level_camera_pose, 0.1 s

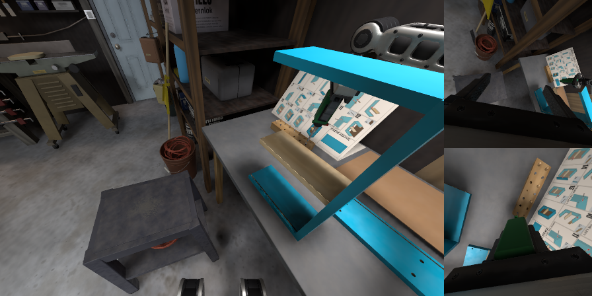R 347 258 439, 4 99 13, 42 -14 90, 42. L -386 -6 300, 39 71 59, 91 -40 -12, 110. Base. Head 0 44. Camera 462, 0 70 72, 100 0 0
R587564360504599513542486590042 L403498325539571559591460488110 B500500500 E500500

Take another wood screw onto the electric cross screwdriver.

R587567360504599513542486590031
